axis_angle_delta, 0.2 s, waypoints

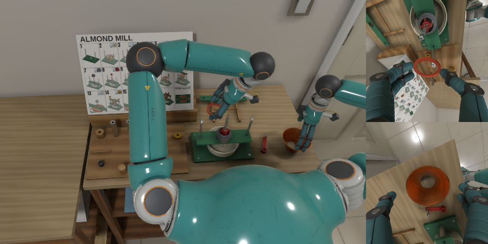R 383 -308 91, 0 0 -100, -94 34 0, 126, tips 0 -73 146, 12 71 146, -12 71 146. L 404 30 231, 22 38 -90, -93 34 -8, 52, tips 0 35 146, 12 -35 146, -12 -34 147. Base. Camera -191 207 890, 63 -8 -77, -9 -100 2

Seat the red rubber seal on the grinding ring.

right position: 0.0 0.1 0.0; rotation: 0.98 0.21 0.04 0.1; thumb: 0.0 0.1 0.0; index: 0.0 0.0 0.0; middle: 0.0 0.0 0.0
left position: -0.5 -5.0 -3.0; rotation: -0.85 0.27 0.45 0.8; gripper: 5.1; thumb: 0.0 0.0 0.0; index: 0.0 0.0 0.0
base: -0.1 0.0 0.0
